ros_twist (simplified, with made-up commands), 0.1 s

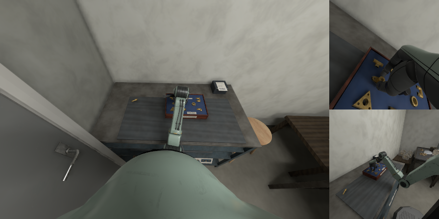R 682 -105 889, 4 0 -100, 99 -12 4, 7, tips 20 36 149, 22 71 151, 8 53 80, -13 50 71. Base. Camera 104 -2 1544, 60 -2 -80, -3 -100 0

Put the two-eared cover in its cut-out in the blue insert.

twist: {linear: {x: -0.001, y: -0.002, z: -0.022}, angular: {x: 0.00, y: -0.04, z: -0.34}}
gripper: {position: 0.008}
thumb: {thumb_x: 0.000, thumb_y: -0.015, thumb_z: 0.005}
index: {index_x: 0.000, index_y: 0.015, index_z: 0.005}
middle: {middle_x: 0.000, middle_y: 0.000, middle_z: 0.000}
ring: {ring_x: 0.000, ring_y: 0.000, ring_z: 0.000}
cmd_vel: {linear: {x: 0.000, y: 0.000}, angular: {z: 0.00}}
